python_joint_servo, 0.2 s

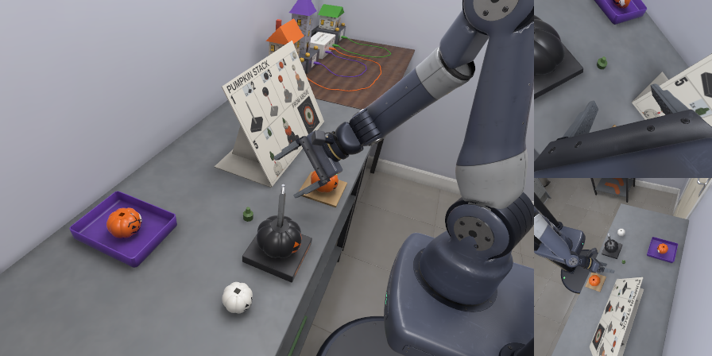R joints 27 24 121 93 32 0, 469 -79 93, 69 24 -68, 70 -42 57, 96. Torso joints 487. Base. Camera 259 574 630, 30 -72 -63, -91 -41 3
arm.servo_j([0.478, 0.411, 2.120, 1.619, 0.558, 0.002])
arm.gripper.move(0.096)
torso.move(0.487)
base.move(0.000, 0.000, 0.000)

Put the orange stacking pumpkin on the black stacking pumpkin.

arm.servo_j([0.512, 0.404, 2.172, 1.775, 0.565, -0.030])
